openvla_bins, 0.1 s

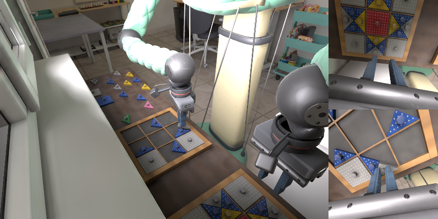R 63 43 691, 8 79 60, -28 -56 78, 11. L 222 147 396, 7 79 61, -42 -53 73, 28. Base. Camera 502, -7 -79 -60

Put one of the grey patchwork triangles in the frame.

128 130 129 128 128 128 1 128 128 128 128 128 128 66 128 128 128
